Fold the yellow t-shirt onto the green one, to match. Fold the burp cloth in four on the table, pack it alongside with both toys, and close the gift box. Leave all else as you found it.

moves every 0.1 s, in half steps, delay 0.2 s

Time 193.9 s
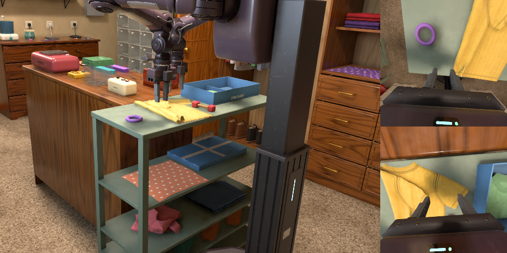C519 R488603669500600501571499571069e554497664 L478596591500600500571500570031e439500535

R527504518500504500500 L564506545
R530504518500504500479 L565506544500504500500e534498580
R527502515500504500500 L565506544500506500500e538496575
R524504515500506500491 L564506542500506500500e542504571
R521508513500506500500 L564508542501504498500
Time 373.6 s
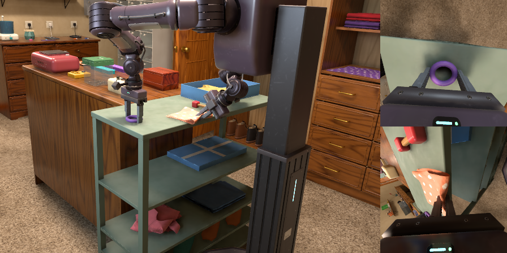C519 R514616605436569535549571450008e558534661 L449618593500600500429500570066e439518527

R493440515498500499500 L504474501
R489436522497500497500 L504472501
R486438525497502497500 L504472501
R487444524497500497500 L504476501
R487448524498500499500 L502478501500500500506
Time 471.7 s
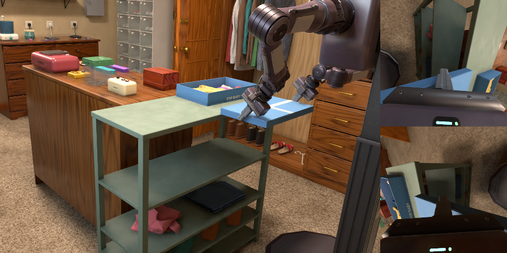C519 R629611669461581544558558443000e721568673 L557611598456581539443441558000e556514510

R495456493e495464496 L515452510e495462506
R497456492e493462499 L513456509e495464506
R497456492e493462502 L513456509e495462506
R497460492e493462502 L513458509e493464508
R497464492e496462502 L515460510e492468509
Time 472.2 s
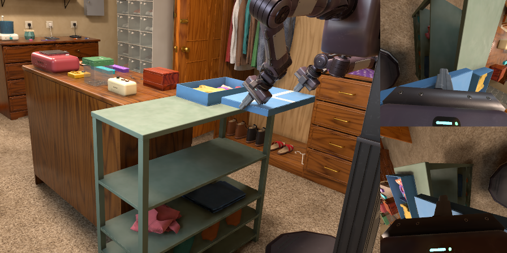C519 R629600669461581544558558443000e721556674 L557600598456581539443441558000e556503510

R495470493e500462500 L515468510e491472513
R495476493e500472497 L513474509e494480510
R497482492e495488496 L513480509e495488506
R497488492e494498498
hold
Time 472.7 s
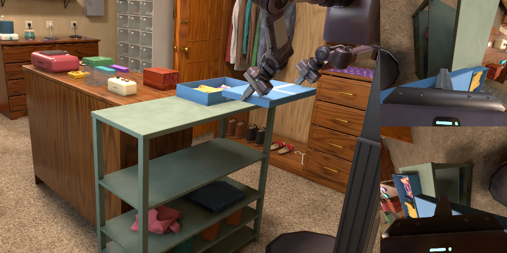C519 R629592669461581544558558443000e721544675 L557592598456581539443441558000e555493511

hold
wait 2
R494496495 L514494512
R492496501 L508494518
R486496507 L506496524
R484498510 L503496527
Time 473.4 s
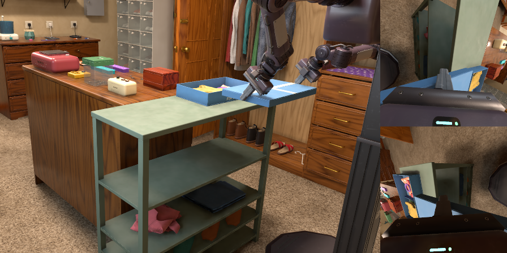C519 R629591669461581544558558443000e721544675 L557592598456581539443441558000e555492511

R484498512 L501494530
R484496512 L502494531
R481496515 L500494534501502498500
R480496517 L497492537
R479496518 L496494539
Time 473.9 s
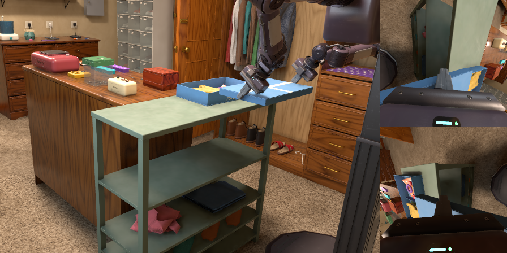C519 R626591674461581544558558443000e723541676 L554592603456581539443441558000e553493514

R474496520 L494496540
R476498519499502504500 L493494542
R477498520 L493494544
R473494525499500502500 L493496544
R471492528 L492496546
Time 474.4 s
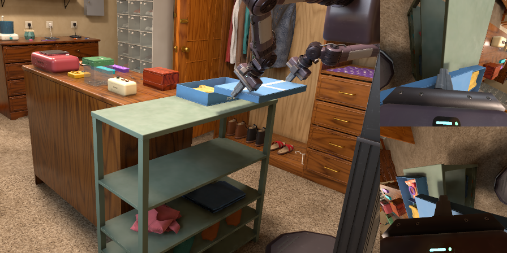C519 R621592682461581544557559442000e727542672 L549591611456581539444441558000e549495520

R471494528 L489496549503502497500
R471496530 L488494550
R470496532 L488494550
R468496531 L488496550
R468496531 L487494552503502500500
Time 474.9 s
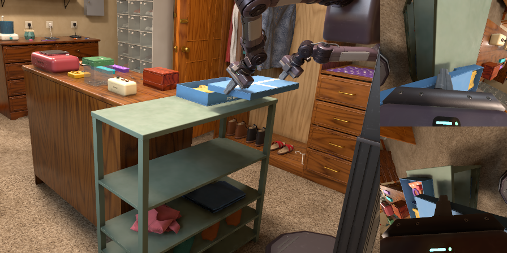C519 R614591692462581544557558442000e725548661 L542591622456581539444441558000e545497528

R468496531500500503500 L487494555
R470496532 L488494553
R467494532 L488494553
R469498529497502503500 L487496555503502497500
R469498529 L487496555
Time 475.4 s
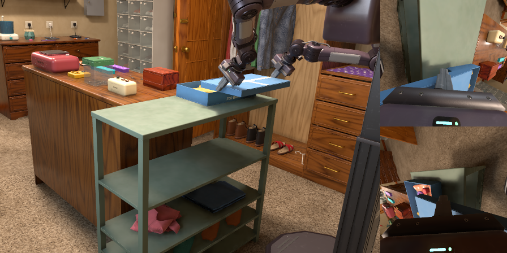C519 R607592703462581545557559442000e716554655 L535591633456581540445441559000e542500538

R467496532 L487494555
R467496532 L487494555
R467496532 L488492556503502500500
R465496531 L490492555
R467496529 L489494552
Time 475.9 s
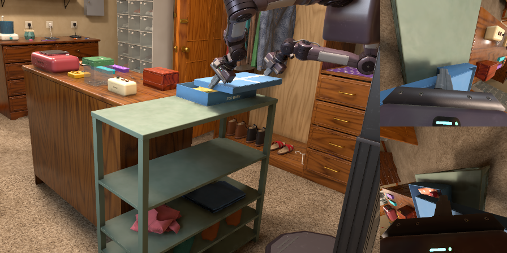C519 R600592715462581544556558441000e704557655 L527592645457581540444441559000e541502548

R467496529 L489494552
R467496529 L492494552
R468496528 L492496552
R468498525 L494498550
R470502522500500503500 L491502550503504497500
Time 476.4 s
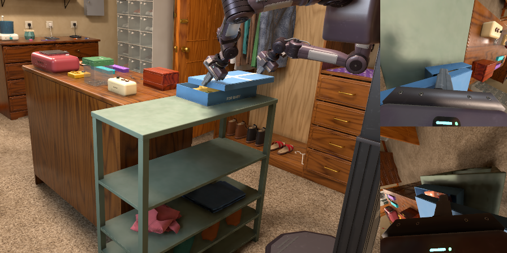C519 R593592726462581544556558441000e694557658 L520592657457581540445441559000e540504558

R472504520 L492502549
R470502519 L495502546
R473498516500500500500 L497502543
R473500513 L500502540
R471504512 L500502537
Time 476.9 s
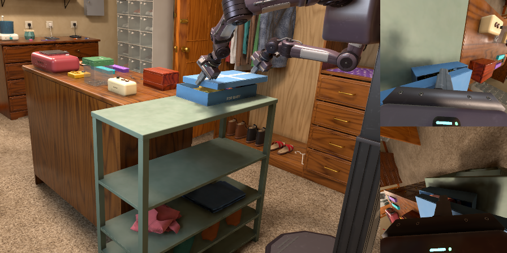C519 R587593735462581545555559441000e686555663 L513593667458581540445442560000e542506568

R471504509 L500502534
R472502505 L501502533
R475502502 L502502531
R476502500 L505500528
R477502499 L507498525
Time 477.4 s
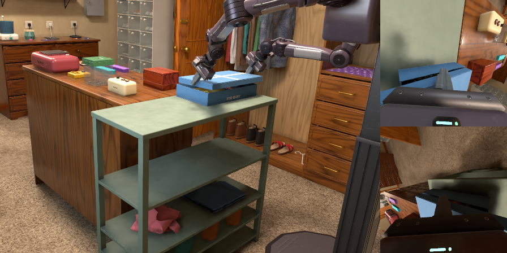C519 R582595742463581545555558440000e679553667 L508595673457581540445442560000e543508575

R483498496 L511498520
R487496491
R489496488 L518494513503502500500
hold
hold
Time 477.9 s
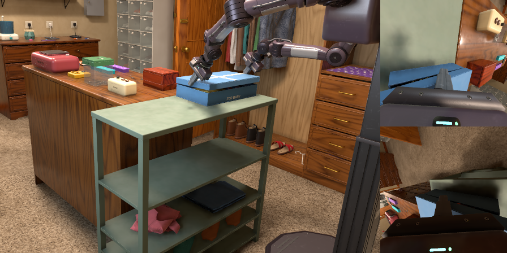C519 R579596745463581545555558440000e676551669 L505597676458581540445442560000e545508578

L518494516
R491498486500500503500 L517498517506502500500
R491500486502500504500
R486500488502498504500 L517496514504502501500
R485500490502498504500 L517496514504502501500
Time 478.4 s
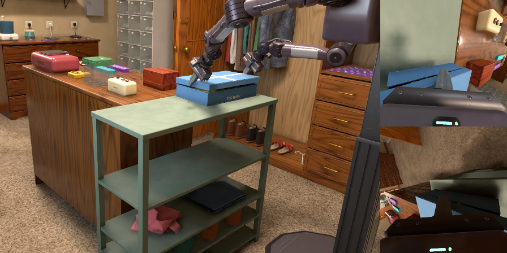C519 R579597744463581546555559441000e676551669 L505597676457580541446441559000e545509578

R488502489502498504500 L518502516506502500500
R488502489 L518504516506502500500
R489502488 L518502516
R492500485500500503500 L518500513
hold
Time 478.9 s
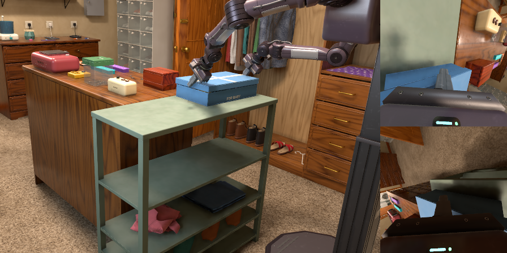C519 R579598745461579547554561442000e677551669 L504598677455579542447438558000e545509578

L521496513
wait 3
L519496514
R488496492500496503500
R488498492 L521498513
R491500489499498502500 L519500511
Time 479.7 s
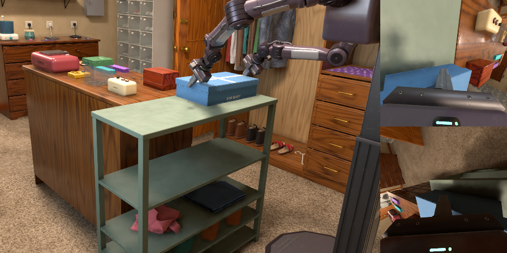C519 R579599745461579548553561442000e677551669 L504599677455579542447438558000e545510578

R491502486 L518502513
R489502488 L518504513
R489502488 L519506511
R489504488 L518508510
R489506488 L518512510
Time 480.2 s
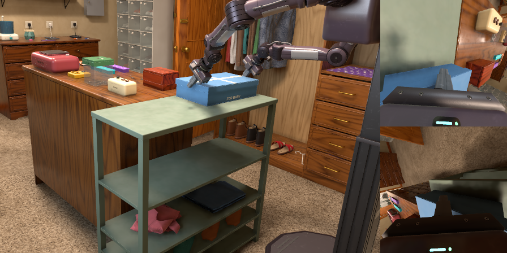C519 R579600745461579547554561442000e677551669 L504599677455578543447438558000e545510578

R489504488 L518514510
hold
L522508508501500498500
hold
hold
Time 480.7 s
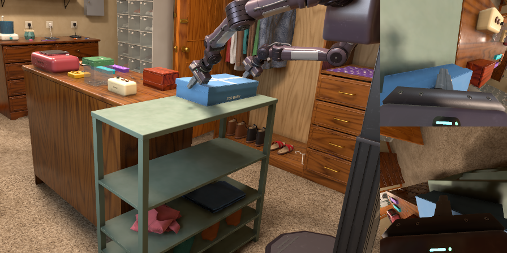C519 R579602745461579547554561442000e676551669 L504600677455578543447438558000e546511579

L519506509
R489494488
hold
R488492487 L521502510500502500500
R489496485497500503500 L521500510
R490496484 L521500510
L519500509
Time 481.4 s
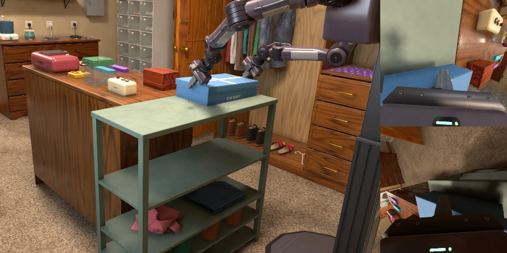C519 R579601745461579547554561442000e676551669 L504600677455578542447438558000e546511579

hold
R488494484 L518500507
hold
L518500507
hold
R488496484500498503500 L518502507
R488498484
R488496484500498500500 L519504509
R488496487 L516508509503502497500
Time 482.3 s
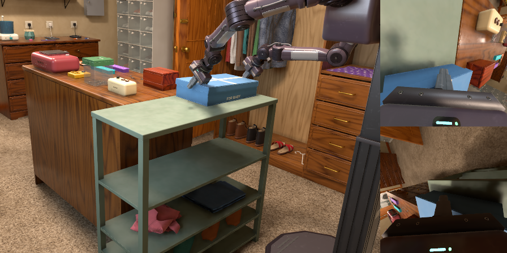C519 R579602745460579547553561442000e677551669 L504600677455578543447438558000e546511578

R488496487
R486494485502498501500 L516508509
hold
hold
hold
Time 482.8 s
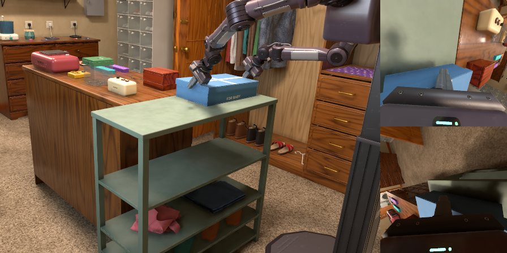C519 R579602745461579548554561442000e677551669 L504600677455578543447438557000e546511578

R485498487497498503500
R485496487 L516504509
R488492487 L518500510500502500500
R488494487499498504500 L518496510499502502500
R488494487 L516496509
hold
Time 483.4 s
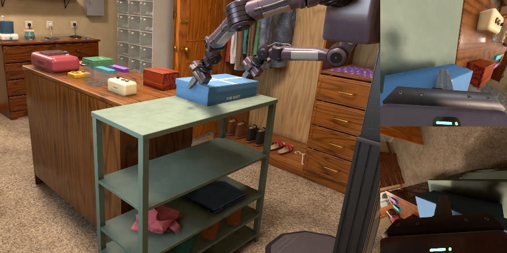C519 R579602745461579547554561442000e676551669 L504600677455578543447438558000e546511578

R488494484
L516496509
R488494484
R486494485 L516496509
R486496485
R488496484 L515496510
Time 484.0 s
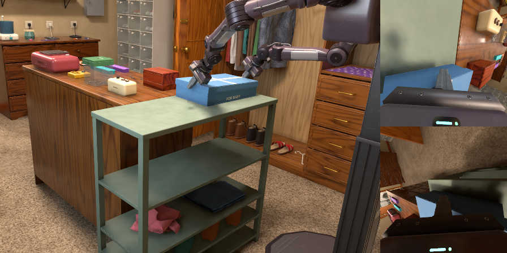C519 R578601745460579547553562442000e677551669 L504600676454578542447438558000e546511578

hold
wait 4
R489498485 L518500507503500497500
hold
R489498485
R489494485500500500500 L518502510
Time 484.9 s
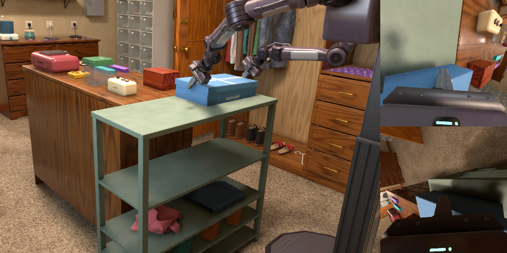C519 R578601745460579547553562442000e676551669 L504600676454578542447438558000e545511578

R489494485 L516504512503502497500
hold
L516504512
hold
hold
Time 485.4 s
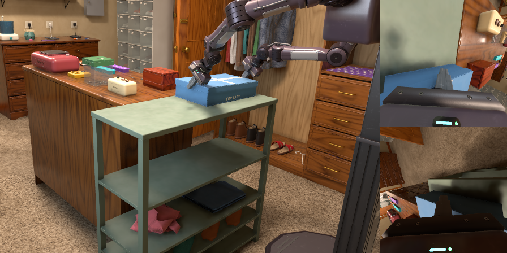C519 R578601744461579547554561442000e676551669 L504601676455578543446438557000e545511578

hold
L516498512500502500500
R488496487497498503500
R488494487 L515492513500502500500
R488494487497498503500
L521488510500500500500
R491496486499498504500
L519492511
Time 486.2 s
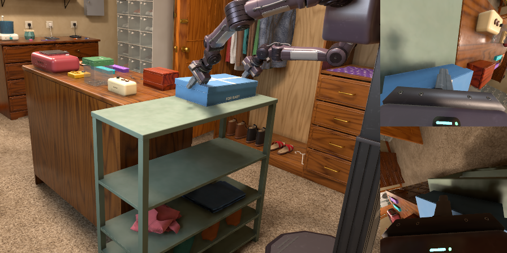C519 R578601745460579546553561442000e676551669 L503600676455579542447438559000e545511578

R489494485
L516494512
R486494485
L515496510
R488496484
R488496484
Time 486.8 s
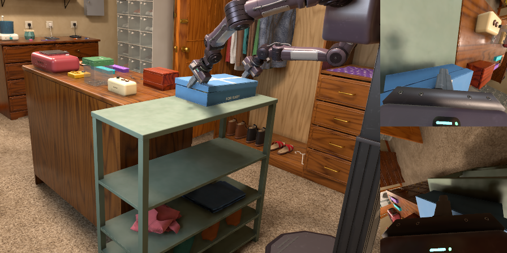C519 R578601744459579546553561442000e676551669 L504599675454579541447439559000e545510578

hold
L518494510
hold
hold
L516496512
